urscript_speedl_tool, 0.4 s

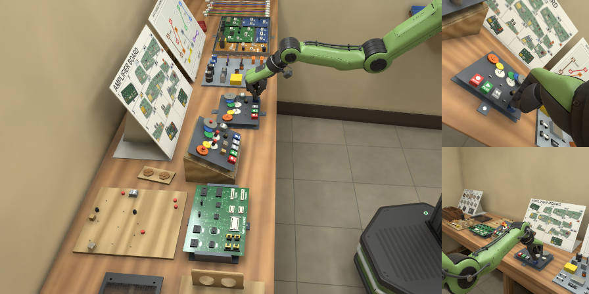R 104 849 1293, 0 99 13, -99 -2 11, 0, tips 8 48 121, 18 43 123, 6 44 64, -10 42 57. Base. Camera 894, -1 64 77, 100 2 0

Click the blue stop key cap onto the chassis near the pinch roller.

speedl(in_tool([-0.007, 0.005, -0.023, 0.00, 0.00, 0.00]), a=5)
rq_move(255)
set_thumb([-0.002, -0.035, 0.016])
set_index([-0.004, 0.035, 0.014])
set_middle([0.000, -0.001, 0.018])
set_ring([0.000, -0.004, 0.016])
set_base([0.000, 0.000, 0.000])
